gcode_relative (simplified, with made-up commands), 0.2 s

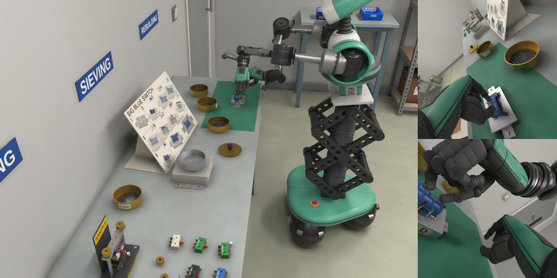R 506 -108 52, 41 -52 -75, 78 -23 58, 7, tips 15 32 124, 16 63 125, 6 44 74, -10 40 66, -21 39 59. L 546 35 54, 1 1 -100, -1 -100 -1, 3, tips 15 -33 123, 16 -59 124, 6 -43 74, -10 -40 65, -21 -39 59. Base. Camera 405 1900 953, 14 -83 -54, -99 -15 -2

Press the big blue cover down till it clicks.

T1 G91 G1 X0.0 Y0.0 Z0.0 A0.0 B0.0 C0.0 S7.0
T2 G91 G1 X0.0 Y0.0 Z0.0 A0.0 B0.0 C0.0 S11.2
T2 M100 (thumb) -1.7 10.1 2.6
T2 M100 (index) -2.2 -11.2 3.4
T2 M100 (middle) -0.2 0.0 1.3
T2 M100 (ring) -0.2 0.0 1.3
T2 M100 (little) 0.1 0.0 1.4
